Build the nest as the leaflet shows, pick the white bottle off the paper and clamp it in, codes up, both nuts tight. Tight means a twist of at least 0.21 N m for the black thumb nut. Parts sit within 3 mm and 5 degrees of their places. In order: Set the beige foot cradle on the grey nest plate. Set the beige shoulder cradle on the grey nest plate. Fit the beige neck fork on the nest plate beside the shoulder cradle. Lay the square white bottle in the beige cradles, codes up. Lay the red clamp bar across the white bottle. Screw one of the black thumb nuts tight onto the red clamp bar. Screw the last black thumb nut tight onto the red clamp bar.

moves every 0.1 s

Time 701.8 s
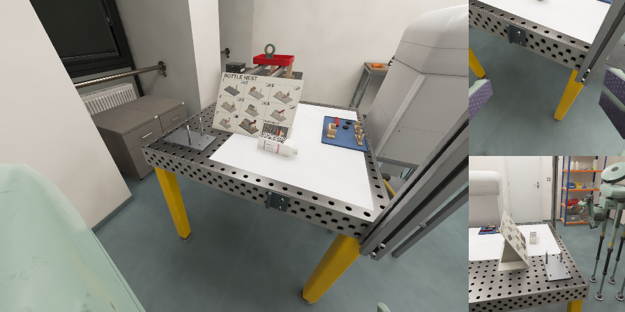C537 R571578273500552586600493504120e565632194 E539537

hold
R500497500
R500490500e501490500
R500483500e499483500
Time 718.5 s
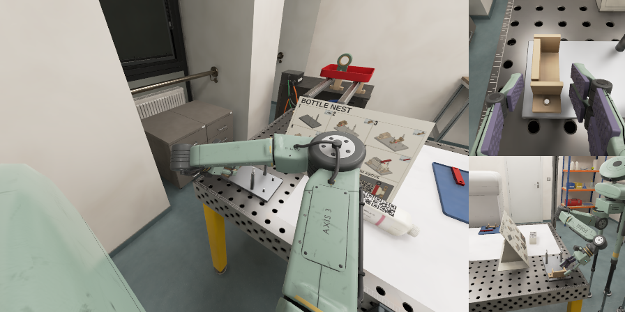C537 R496610388546564561580500440056e552553324 E539537

hold
R499496498
R497489495
R495481494
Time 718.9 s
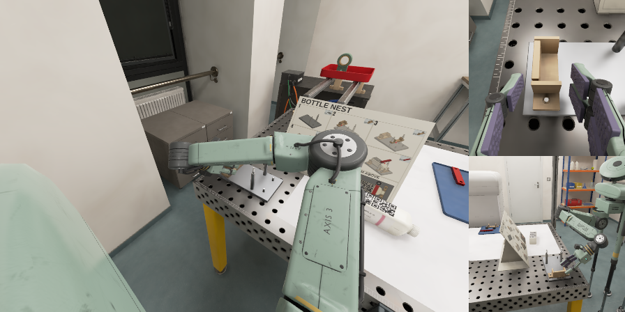C537 R495607386546564561580500440056e552552324 E539537

R495477495
R497469496
R499461498
R500453500
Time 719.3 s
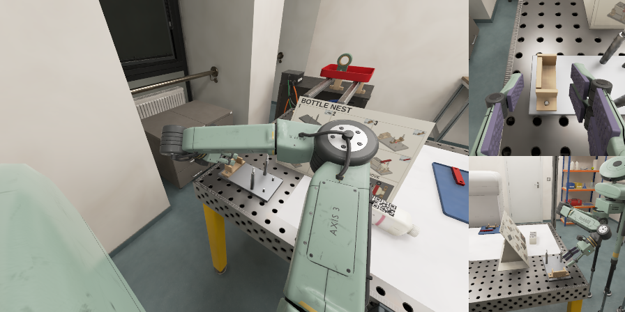C537 R494593385546564561580500440056e552546322 E539537

R500452500
R500457500
R500467500
R500479501
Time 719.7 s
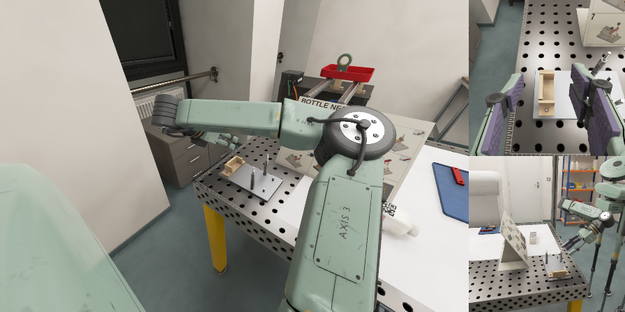C537 R494576385546564561580500440056e551538318 E539537

R500491500500500500500
hold
hold
hold
B503500500
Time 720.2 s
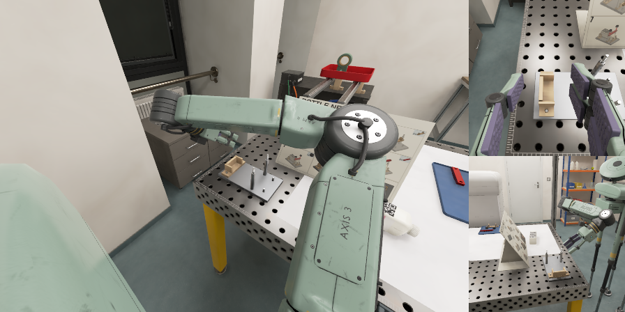C537 R494575385546564561580500440056e551537317 E539537

B513502498
R501501501 B527504497
B540506495
B551507494
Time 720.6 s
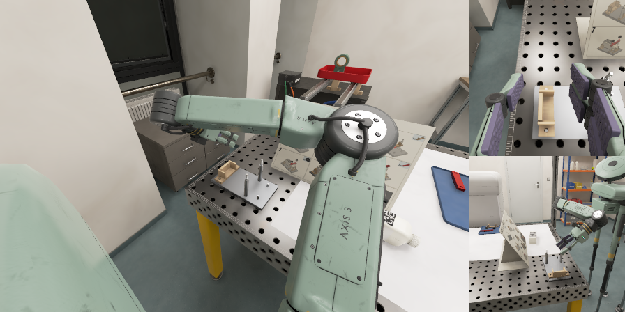C537 R494575385546564561580500440056e549537315 E539537

B559508493
B562509493
B561509494
B558508494
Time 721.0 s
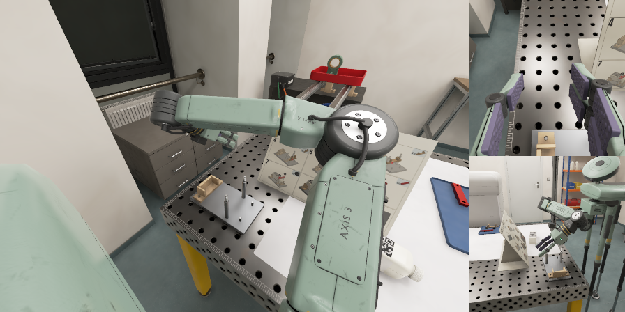C537 R494575385546564561580500440056e549537315 E539537

B549507494
B539505495
B527504497
B512502499
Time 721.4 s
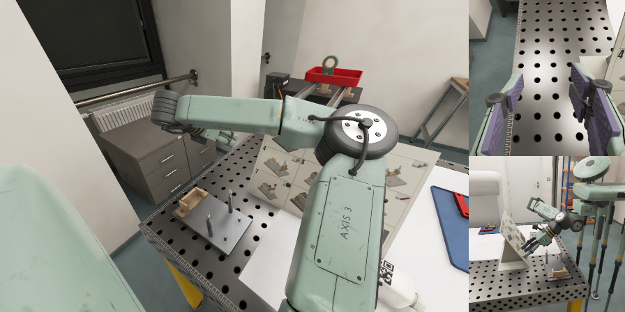C537 R494575385546564561580500440056e550537316 E539537

hold
hold
hold
hold
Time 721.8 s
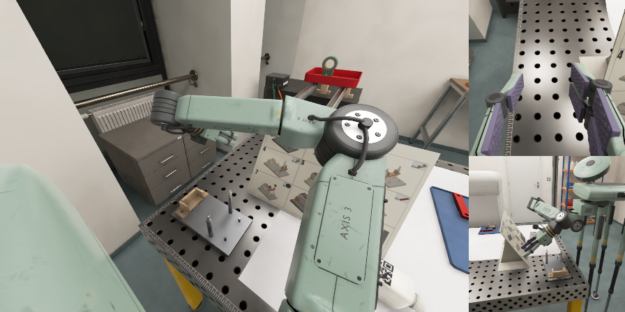C537 R494575385546564561580500440056e551537317 E539537

hold
hold
E495500
E474498
E441497
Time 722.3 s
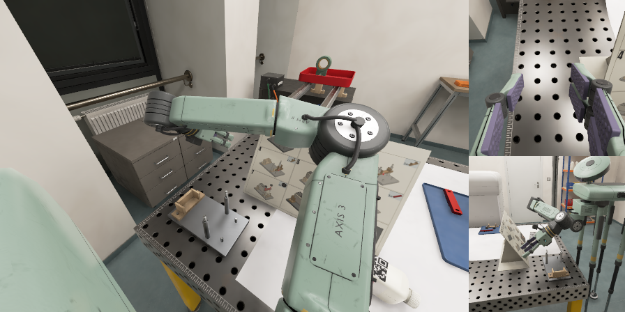C537 R486575384543564564583500444056e546537320 E536536

E408495
E387493
E384493
E401494
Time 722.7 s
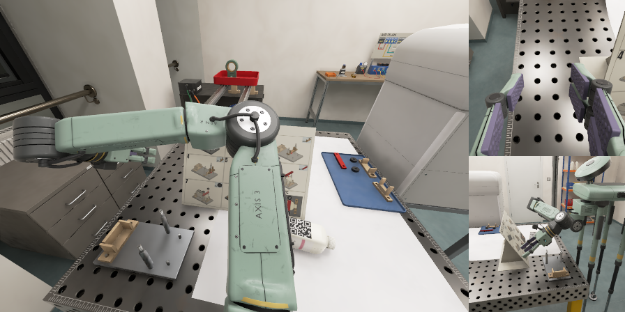C535 R422576362511564576599500486056e504537330 E510535

E433496
hold
hold
hold
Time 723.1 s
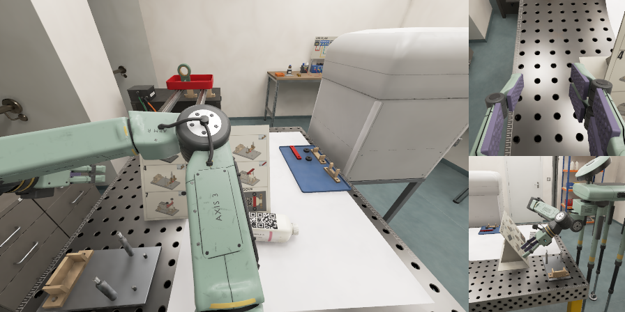C534 R401576346498564577600500503056e488538329 E500534

hold
hold
hold
R510497496500496500479
R522494493500492500500
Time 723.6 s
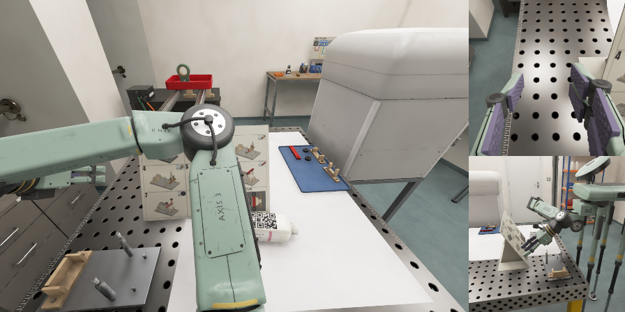C534 R403575344495564577600500507054e490537329 E500534

R536491490499489500500
R544489488498487500500
R550487488499488499500
R552487490499490499500
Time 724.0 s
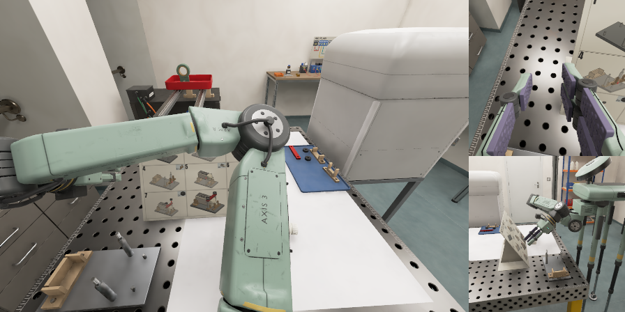C534 R422570340481565574597500525035e513537329 E500534

R553487492498492499500e562517494
R555487495498495499500e559522492
R556487497
R555487499e555511477
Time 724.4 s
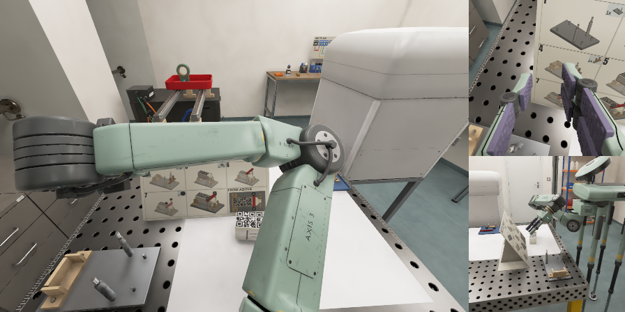C534 R445564337476566571595500531035e538545326 E500534

R556487501499503500500e556505468
R556487504498506500500e550505467
R555487506498508499500e545501462
R556487507499509499500e544502458
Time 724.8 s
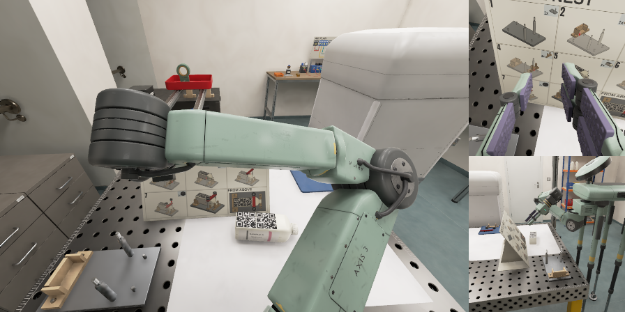C534 R468559339483567572597500523035e561548312 E500534

R555488508499509499500e541501453
R555489510499508500500e537506454
R554491513499507500500e533507452
R554493515499507500500e528512458
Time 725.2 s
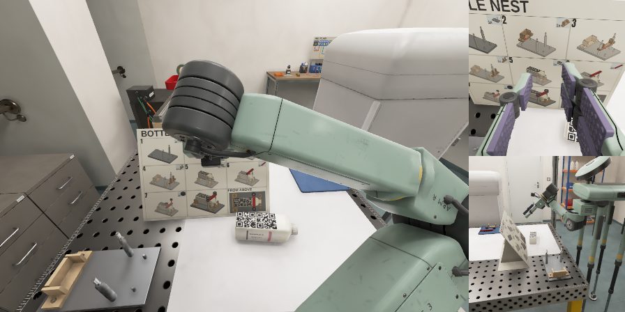C534 R492555344490568573599500513035e577551292 E500534

R554494518499506499500
R553496520499505499500
R553499523499505499500
R551500524500505500500
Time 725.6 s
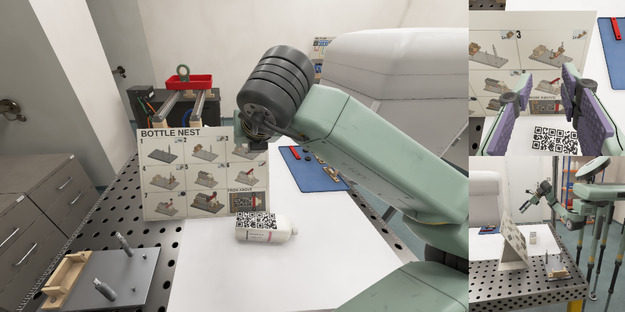C534 R514553353496569572600500506035e585560281 E500534

R549502527500504500500
R548504530500503500500
R546505531500502499500
R547505531500502499500
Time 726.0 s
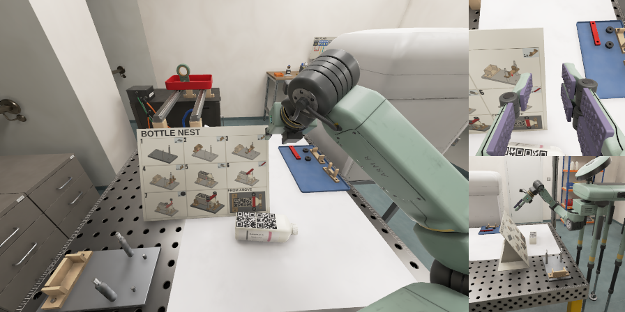C534 R534555365499570572600500502035e589568276 E500534

R546505531500502500500e501516502
R546506531500502500500e500512503
R547506533500502500500e500510503
R546506532500503499500e499506505
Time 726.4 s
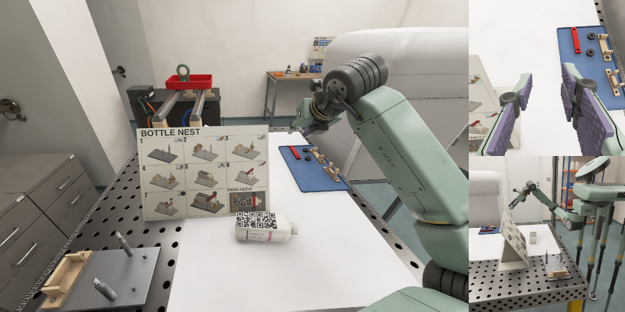C534 R554557378500570571600501500035e589573276 E500534

R545507532
R545510533
R543513532500501500500
R542517532
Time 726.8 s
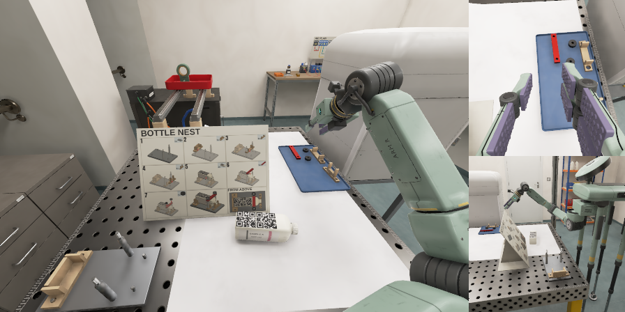C534 R573562392501571570600500498035e588575280 E500534

R540521532500500499500
R539526532500499499500
R535529531
R533533530500498500500
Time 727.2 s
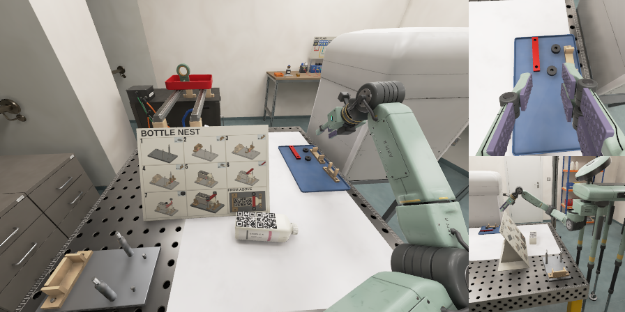C534 R589573405500572570600500500035e586578286 E500534

R531537530500497500500
R529539528500497499500
R526539526501497499500
R523538525501497500500
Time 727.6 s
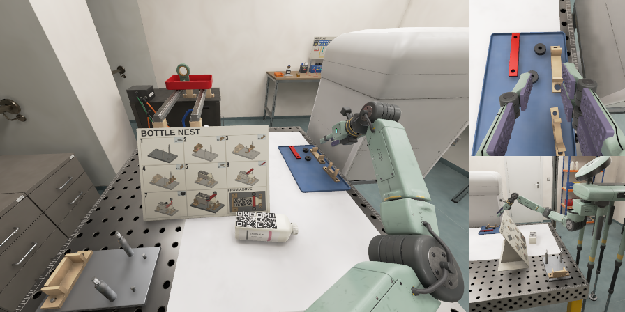C534 R602589416496572569600500505035e582583293 E500534

R518533521500497500500
R512524515500498499500
R506512509
hold
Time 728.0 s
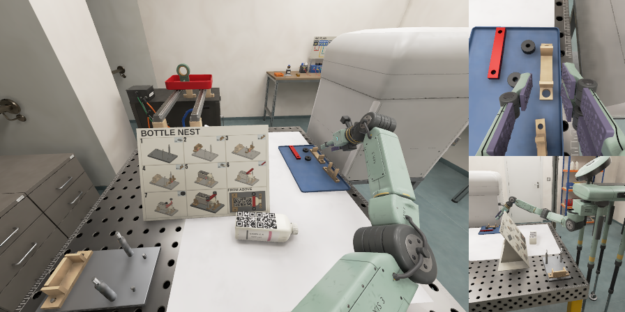C534 R607598421495572569600500508035e579584299 E500534

hold
hold
R499509505
R499520509
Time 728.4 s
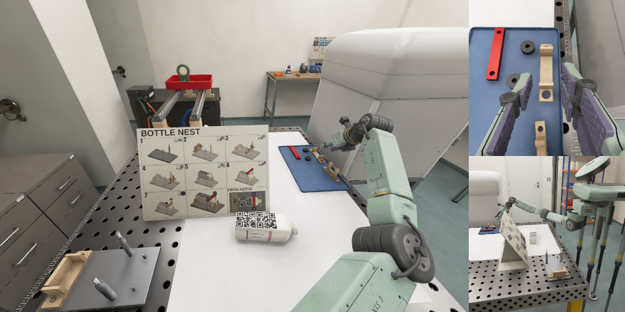C534 R607600422495572569600500508035e578585300 E500534

R498528512
R498526512
R499521509
R500515506
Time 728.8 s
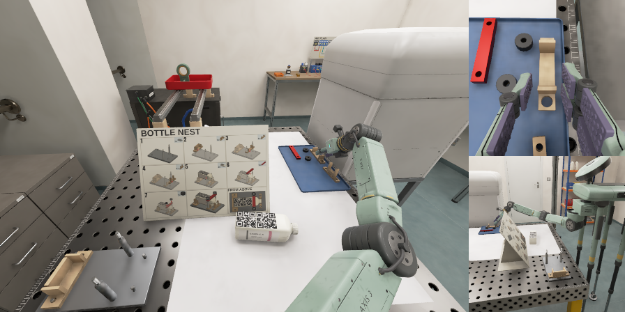C534 R606610426495572569600500508035e576589303 E500534

R499508503
hold
hold
hold
R500500500500500500480
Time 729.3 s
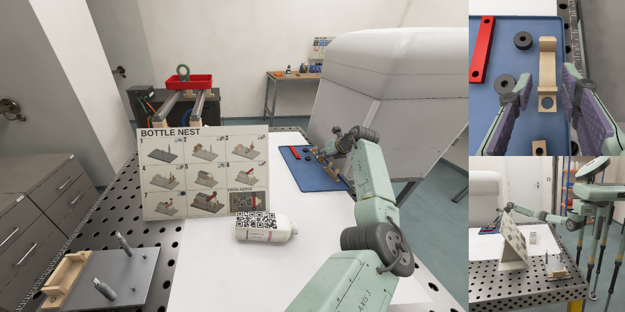C534 R606612427495572569600500508035e576590303 E500534

hold
hold
hold
hold
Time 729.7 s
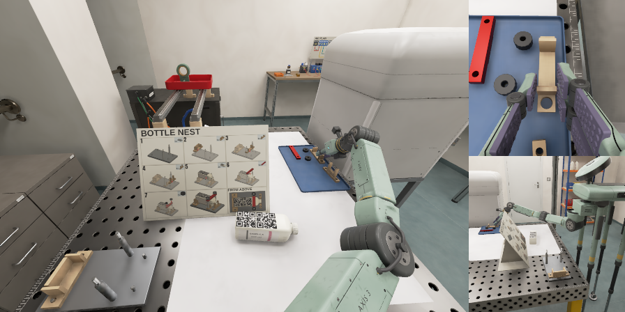C534 R606612427495572569600500508024e576590303 E500534

hold
hold
hold
R500499500500500500490
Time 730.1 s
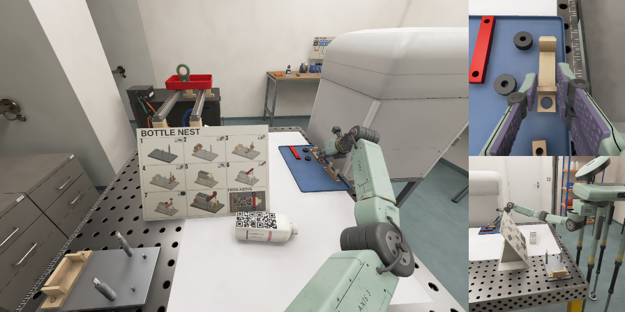C534 R606612427495572569600500508023e576590303 E500534

R500492500
R500484500
R500477500
R500474500
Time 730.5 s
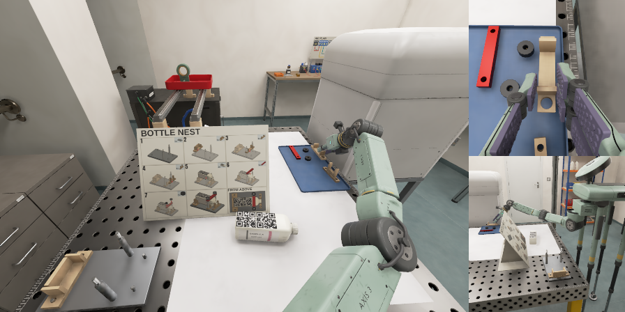C534 R606604427495572569600500508023e575586304 E500534

R500469500
R500465500
R500468500
R500476500
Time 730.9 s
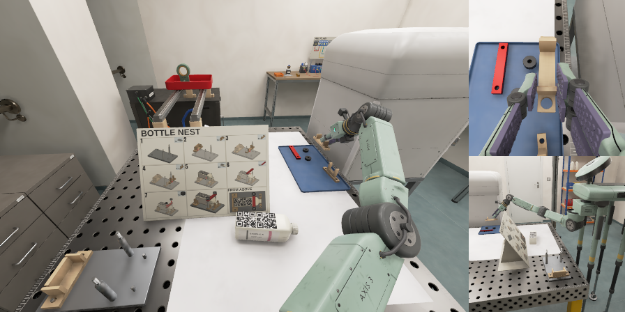C534 R606591427495572569600500508023e574577306 E500534

R500487500
R500495500
hold
hold
B496499500
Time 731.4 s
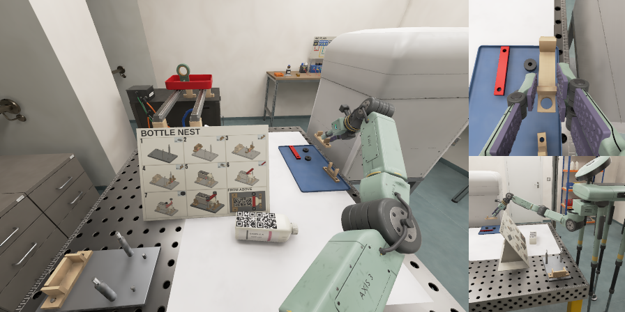C534 R606589427495572569600500507023e573575307 E500534

B484497500
B469495500
B455493500
B446491500
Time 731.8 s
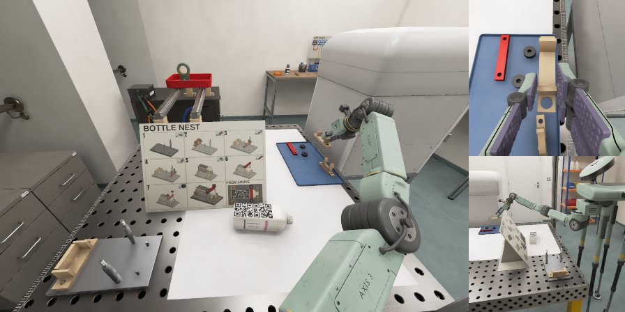C534 R606589427495572569600500507023e573575307 E500534

B444491501
B449492501
B459493500
B473495500
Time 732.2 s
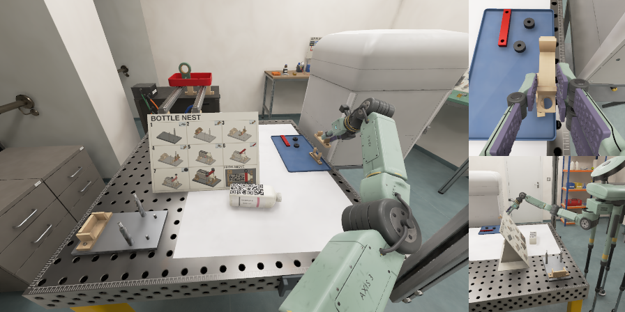C534 R606588427495572570600500507023e573575307 E500534

B488498500
hold
R499502502
hold
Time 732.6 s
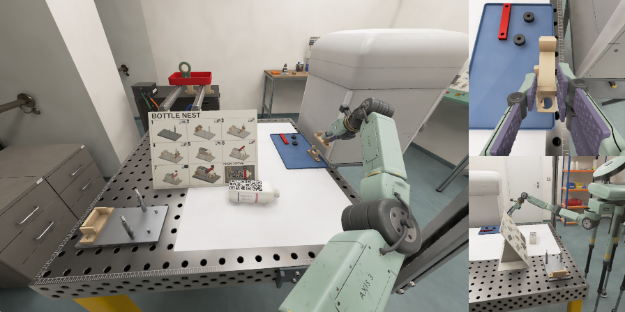C534 R606589427495572569600500508023e573575307 E500534

hold
hold
hold
R492494497500503500500
